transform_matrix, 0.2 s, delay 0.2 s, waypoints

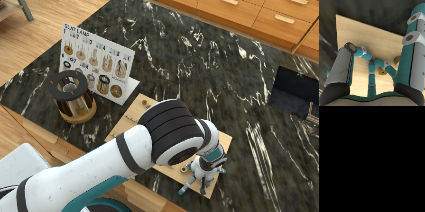R 563 -217 7, 0 0 -100, 40 91 0, 12, tips 0 -15 132, 109 -35 132, 8 11 132, -8 11 132, -110 -36 132. Base. Camera 205 -214 954, 45 32 -83, 66 -75 7
matrix: -0.915 0.404 0.004 0.563 0.404 0.915 -0.001 -0.217 -0.004 0.000 -1.000 0.007; gripper: 0.012; thumb: 0.000 -0.015 0.132; index: 0.109 -0.035 0.132; middle: 0.008 0.011 0.132; ring: -0.008 0.011 0.132; little: -0.110 -0.036 0.132
base: 0.000 0.000 0.000

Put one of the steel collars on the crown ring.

matrix: -0.916 0.402 0.000 0.563 0.402 0.916 0.012 -0.217 0.005 0.011 -1.000 0.027; gripper: 0.000; thumb: 0.000 -0.012 0.131; index: 0.103 -0.034 0.138; middle: 0.007 0.009 0.132; ring: -0.007 0.010 0.131; little: -0.103 -0.033 0.137
base: 0.000 -0.001 0.000
